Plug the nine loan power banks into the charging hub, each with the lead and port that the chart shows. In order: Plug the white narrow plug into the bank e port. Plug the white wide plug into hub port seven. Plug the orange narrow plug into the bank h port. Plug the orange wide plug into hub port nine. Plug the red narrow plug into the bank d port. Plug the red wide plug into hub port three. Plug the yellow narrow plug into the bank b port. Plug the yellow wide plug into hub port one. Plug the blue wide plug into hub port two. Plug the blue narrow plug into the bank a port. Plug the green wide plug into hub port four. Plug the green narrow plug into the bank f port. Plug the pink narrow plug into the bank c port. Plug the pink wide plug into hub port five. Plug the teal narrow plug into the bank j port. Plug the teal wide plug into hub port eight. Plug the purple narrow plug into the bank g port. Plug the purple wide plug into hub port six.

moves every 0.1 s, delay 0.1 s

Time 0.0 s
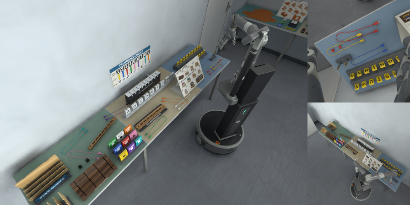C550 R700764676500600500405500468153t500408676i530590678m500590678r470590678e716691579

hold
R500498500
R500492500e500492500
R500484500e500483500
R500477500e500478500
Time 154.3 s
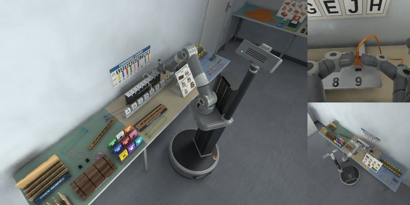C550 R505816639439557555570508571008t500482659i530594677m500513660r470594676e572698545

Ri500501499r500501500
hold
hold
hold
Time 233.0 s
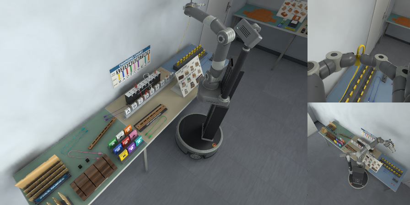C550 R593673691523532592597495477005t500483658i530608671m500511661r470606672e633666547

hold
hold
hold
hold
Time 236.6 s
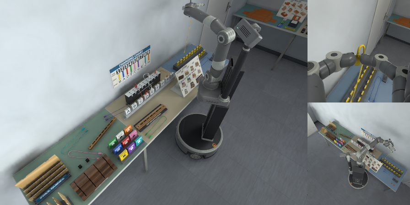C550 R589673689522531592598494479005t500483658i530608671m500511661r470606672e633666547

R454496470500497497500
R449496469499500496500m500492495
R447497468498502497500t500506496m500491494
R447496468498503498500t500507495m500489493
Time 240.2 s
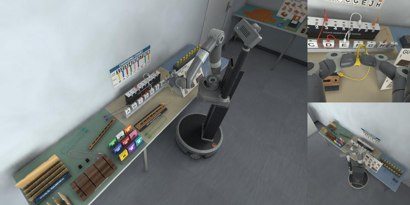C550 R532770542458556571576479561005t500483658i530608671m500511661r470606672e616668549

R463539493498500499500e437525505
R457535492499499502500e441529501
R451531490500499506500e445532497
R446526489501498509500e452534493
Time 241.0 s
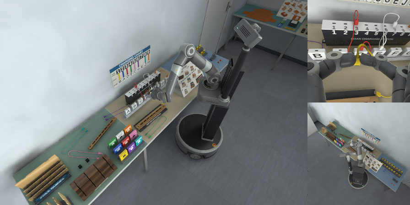C550 R490796533449549571577488563005t500483658i530608671m500511661r470606672e567695547

R451520519492511500500e474532510
R467515523492511497500e483522514
R486504512496505499500
hold
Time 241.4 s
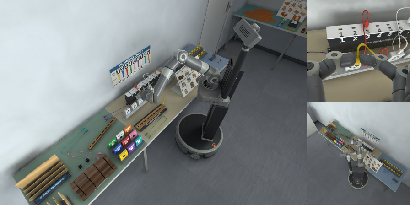C550 R473804539459554573584492553005t500483658i530608671m500511661r470606672e556708547

R501497500499499501500
Rt500507496m500490494
Rt500505497m500493496
hold
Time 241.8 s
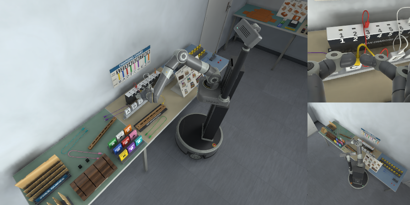C550 R473804539458555572584494554005t500483658i530608671m500512661r470606672e556708548

R491505501501498497500
R471518505503494492500
R458528499505491494500m500492496
R460530482506490506500t500506496m500490494e480540485
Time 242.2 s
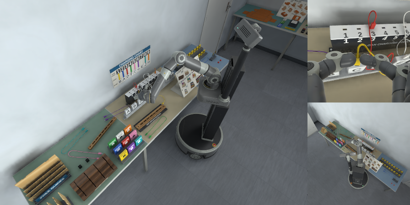C550 R465809540458555572580486558006t500483658i530608671m500512661r470606672e553713549

R470528472505491513500t500507496m500489494
R481528476503494511500t500508495m500488492
R489522487501497506500t500509494m500486491
R496511495t500510494m500485490
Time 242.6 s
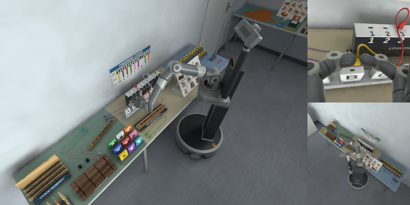C550 R453821530445545571576491565005t500483658i530608671m500512661r470606672e545729540

Rt500509495m500486492
Rt500506496m500491494
Rt500505497m500493496
hold
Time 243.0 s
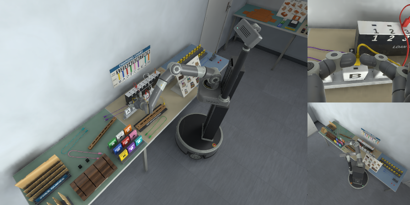C550 R452823530444544570575493565005t500483658i530608671m500512661r470606672e545732539

hold
hold
hold
hold
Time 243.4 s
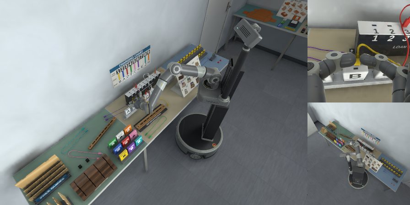C550 R452823530444544570575493565006t500483658i530608671m500512661r470606672e545732539

hold
hold
hold
hold
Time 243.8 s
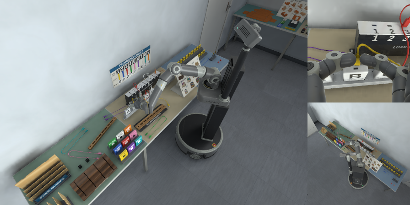C550 R452823530444544570575493565006t500483658i530608671m500512661r470606672e545732539

hold
Ri500504498r500504498
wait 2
Ri500503497r500506496
Ri500503497r500508495
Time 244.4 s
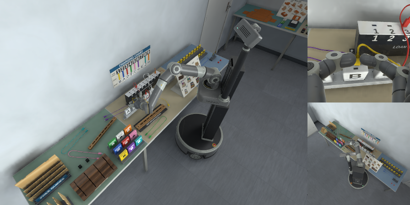C550 R452823530444544570575493565006t500483658i530610669m500512661r470609669e545732539

Ri500504497
Ri500504497
hold
hold
R500501500500498502500
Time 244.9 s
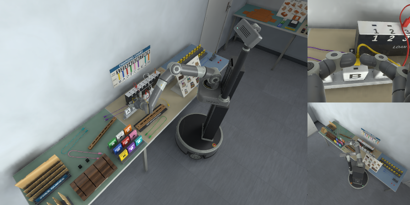C550 R452823530444544570575493565006t500483658i530609670m500512661r470615665e545732539

R501503500499495504500
R502504500499494504500
R502504500500494503500
R501505499500496502500
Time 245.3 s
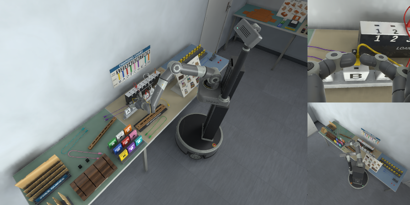C550 R453824530437542566571497570006t500483658i530609670m500512661r470615665e545730540

R500504499
R500503500
R500503500
R500503500
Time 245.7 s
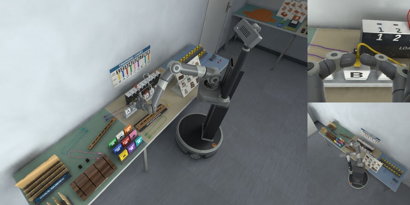C550 R453825529435541564569498572006t500483658i530609670m500512661r470615665e545730541

R500503500
hold
hold
hold
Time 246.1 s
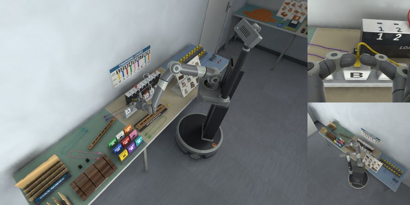C550 R452826529435541564569497572006t500483658i530609670m500512661r470615665e545731540

R501500500
R501498500
hold
R500498500
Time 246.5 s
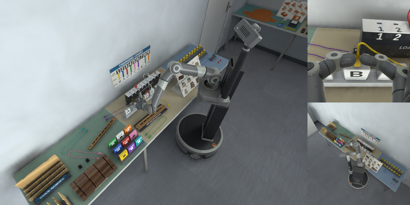C550 R453826529435541564569497572006t500483658i530609670m500512661r470615665e545730540

hold
hold
hold
R498500501
R497501503
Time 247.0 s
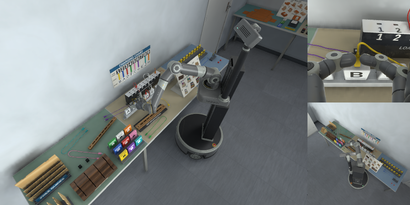C550 R453825529435541564569498572006t500483658i530609670m500512661r470615665e545730540

R498502503501500500500
R499502501
R500503499
R500503500
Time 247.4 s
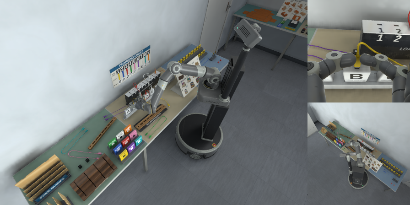C550 R452826530435540564569497572006t500483658i530609670m500512661r470615665e545731540

hold
hold
R501501500494501494500e500496513
R501500500489501489500
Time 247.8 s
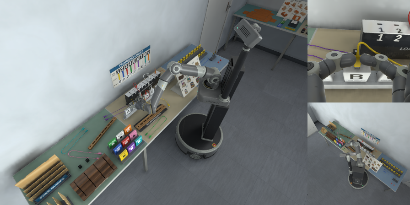C550 R452826530436542564569496572006t500483658i530609670m500512661r470615665e545732540

R501499501488500487500
R501499500488500487500
R500499499488500486500
R500500500488500486500
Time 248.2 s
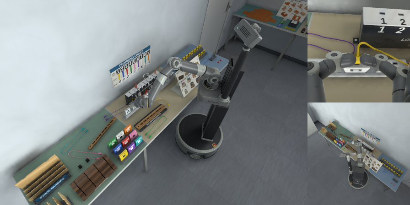C550 R452826530447564555570496572006t500483658i530609670m500512661r470615665e545727550

R500500500487501487500
R501500500487501487500
R500500500488500487500e498509522
R500501501488500487500
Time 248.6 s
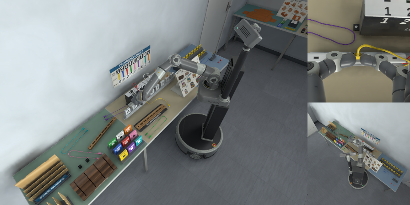C550 R453826529462582542569495572006t500483658i530609670m500512661r470615665e546727559

R500501501487500486500
R500501501488500487500
R500504501493500492500
R500506501
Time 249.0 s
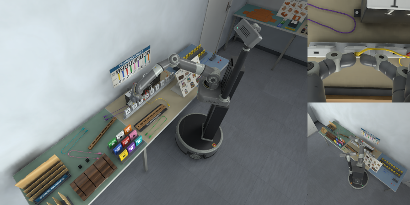C550 R453827529479594526568495573006t500483658i530609670m500512661r470615665e545732566

R500507500r500503497
R500509500
R500509501
R500509501r500504497
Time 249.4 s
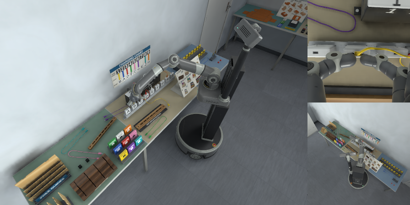C550 R453828529480595525568495573006t500483658i530609670m500512660r470613666e544734566

R500507500r500504497
R501506500
hold
hold
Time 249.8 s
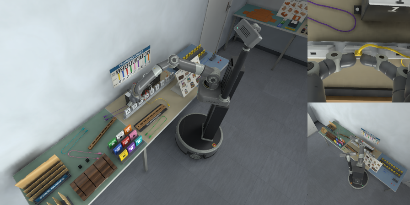C550 R453830529480595525568495573006t500483658i530609670m500512660r470615665e544735566

R500502501
hold
hold
R500500500t500504498i500503498m500493497r500503498
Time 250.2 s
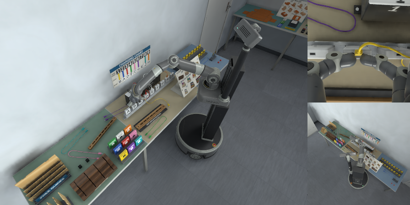C550 R453830529480595526568495573006t500483658i530609670m500512660r470615665e544735566

Rt500502499i500501499m500497499r500501499
R500499500t500499500i500501500m500501500r500499500
R500499501501501501500t500498500m500502500r500499501
R499497502504501505500t500496500i500501499m500504500r500499501
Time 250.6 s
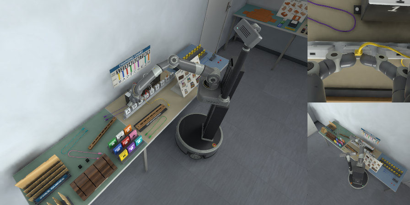C550 R453830529480594526568495573006t500483658i530608670m500512661r470615665e544735566

R497495503507501510500t500495500i500501500m500505500r500498502
R496494504508502512500t500494500i500507495m500508500r500503497
R496494505508502512500t500496500i500511492r500507494
R497495504509502512500i500507495r500505495
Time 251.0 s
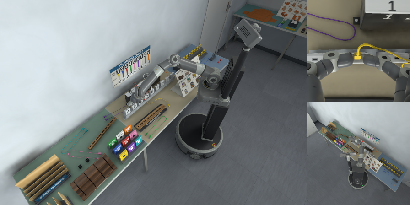C550 R452828531467588536571498571018t500478658i530611668m500519661r470615665e545730564

R497495503508502511500
R498497502505501507500i500505495r500505496
Ri500507494
Ri500507494r500505496
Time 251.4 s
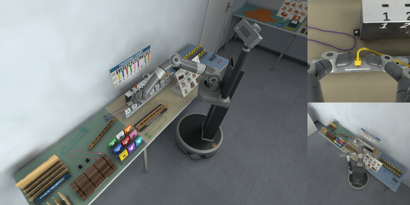C550 R450826532457579544572500569022t500476658i530618662m500522661r470617664e546727560

Rr500505496
Rr500504496
hold
R499500501t500505500m500494499
R497500502
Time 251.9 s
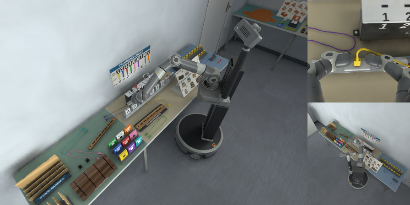C550 R450826532457579544572500569022t500476658i530625657m500522661r470621661e546727559

R497501503
Rt500504500m500495500
Rm500495500
R500499500t500503500
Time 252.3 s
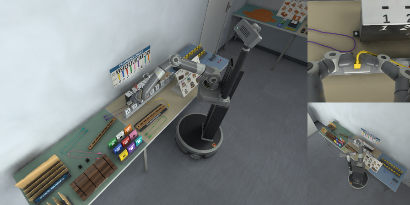C550 R449827533458579544572500569010t500481658i530625657m500515660r470620661e546727560

Rt500504500m500495500
Rt500504500m500495500
Rt500504500m500495500
Rt500500499m500499499
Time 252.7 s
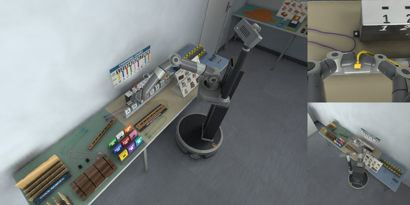C550 R449827533457579544572500569002t500485658i530625657m500510660r470620661e546727560

Rt500506497i500498502m500491495r500503498
Rt500511493i500494505m500483489r500499501
Rt500514492i500491508m500479486r500495504
Rt500513492i500491507r500492507
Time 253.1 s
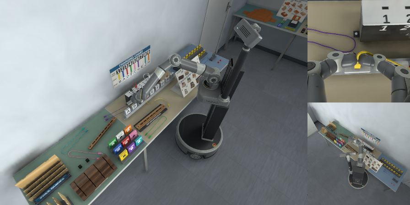C550 R449827533457579544572500569000t500486658i530621660m500508659r470621661e546727560

Ri500492506m500480487r500491506
Rt500511493i500492506m500482489r500492506
Rt500508496i500492505m500487493r500493504
Ri500492505r500497502
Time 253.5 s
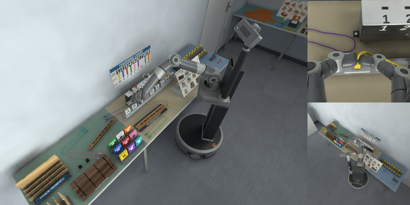C550 R449827533458579544572500569000t500486657i530612668m500508659r470610669e546727560

R501500499t500510495i500495503m500484491
R503499497t500511493i500494503m500482489r500494504
R505500495t500513492m500480487r500495503
R506501494i500495502m500479487r500497502e500500499
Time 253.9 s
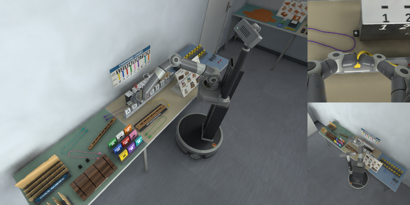C550 R450826532458579544572500569000t500486658i530603673m500508659r470607671e546727559

R505503495t500512493i500495502m500481488r500499501e499502500
R503506498t500513492i500495502m500480487r500498501
R502509499i500495502r500500499
R502511499r500502499
